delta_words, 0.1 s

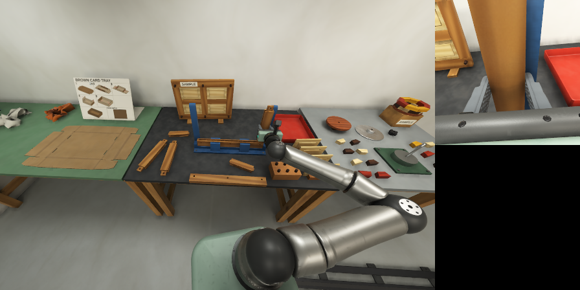R 257 511 610, 4 26 96, 100 0 -5, 45. Base. Head -9 47. Camera 705, 0 73 68, 100 0 0

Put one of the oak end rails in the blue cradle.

R down 12 tipaway 0 close 10 B500500500
